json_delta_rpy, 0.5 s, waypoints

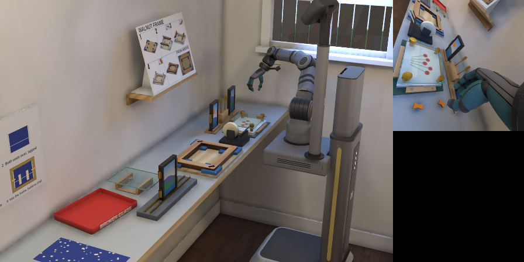R 410 -316 166, 0 0 -100, 70 72 0, 26, tips 12 20 104, 18 59 105, 4 59 105. Base. Camera -646 2514 1102, 42 -83 -37, -89 -45 0

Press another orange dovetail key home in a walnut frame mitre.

{"arm": {"position": {"x": -0.4, "y": 1.3, "z": 0.7}, "rotation": {"roll": -0.1, "pitch": 0.0, "yaw": 0.0}, "thumb": {"thumb_x": 0.1, "thumb_y": -0.3, "thumb_z": 0.0}, "index": {"index_x": 0.0, "index_y": 0.1, "index_z": 0.0}, "middle": {"middle_x": 0.0, "middle_y": 0.1, "middle_z": 0.0}}, "base": {"forward": 1.0, "left": -13.4, "turn_left": 0.0}}
